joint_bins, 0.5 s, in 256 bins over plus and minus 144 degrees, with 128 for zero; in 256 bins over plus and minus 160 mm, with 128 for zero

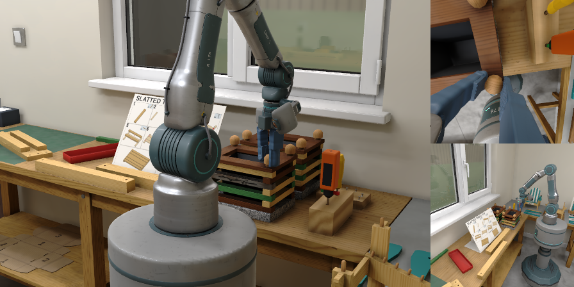R joints 26 8 132 0 41 -161, 359 -165 185, -1 0 -100, -71 -70 1, 29. Torso joints 133. Base. Camera -1130 -325 647, 94 21 -27, 22 -98 0

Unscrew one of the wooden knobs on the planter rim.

128 128 128 128 128 129 123 128 128 128 128
